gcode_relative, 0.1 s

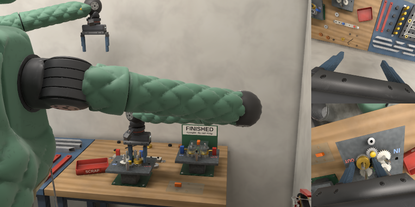R 589 -294 100, 0 0 -100, 1 100 0, 50. L 900 -17 539, 0 0 -100, 0 100 0, 110. Base. Camera -766 -657 718, 95 19 -26, 19 -98 -3

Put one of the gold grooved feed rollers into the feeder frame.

T1 G91 G1 X-0.4 Y0.0 Z-0.3
